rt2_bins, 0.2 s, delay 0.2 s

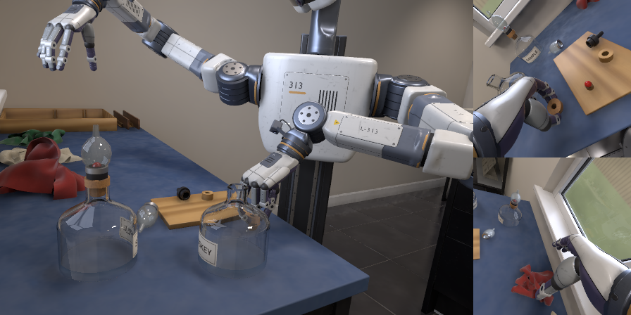R 355 -521 1106, 0 0 -100, 100 0 0, 96, tips 15 -12 123, 21 106 124, 4 106 125, -13 107 122, -28 104 102. L 378 -75 833, 0 0 -100, -68 74 0, 30, tips 15 -24 124, 24 -70 125, 6 -69 124, -10 -40 64, -21 -39 58. Base. Camera 1057 40 1126, -94 -23 -25, -26 96 7

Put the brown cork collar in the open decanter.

0 128 128 128 128 128 128 0 128 128 128 128 128 128 128 128 128 128 128 128 128 128 128 145 127 156 128 128 121 217 127 132 129 128 126 129 128 127 129 128 128 127 128 128 128 128 128 128
